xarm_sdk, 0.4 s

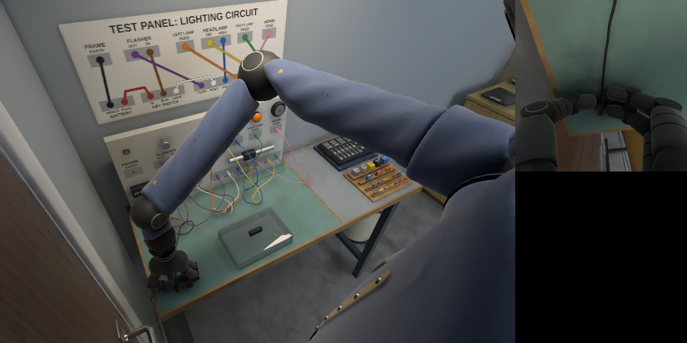R 606 159 2, -1 0 -100, -36 -93 0, 14, tips 0 -19 158, 15 18 160, -15 18 160. Base. Camera 110 247 912, 57 -47 -68, -62 -79 3
arm.set_servo_cartesian([605.7, 159.1, 2.1, 180.0, 0.3, -21.2])
arm.set_gripper_position(79)
arm.move_thumb(0.0, -18.9, 158.3)
arm.move_index(15.2, 17.7, 159.9)
arm.move_middle(-15.2, 18.0, 159.9)
base.move(0.0, 0.0, 0.0)

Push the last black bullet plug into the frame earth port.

arm.set_servo_cartesian([605.0, 159.4, -0.1, 180.1, 0.3, -21.2])
arm.set_gripper_position(30)
arm.move_thumb(0.0, -14.9, 158.2)
arm.move_index(15.2, 13.6, 159.7)
arm.move_middle(-15.2, 12.9, 159.7)
base.move(0.2, 0.0, 0.0)
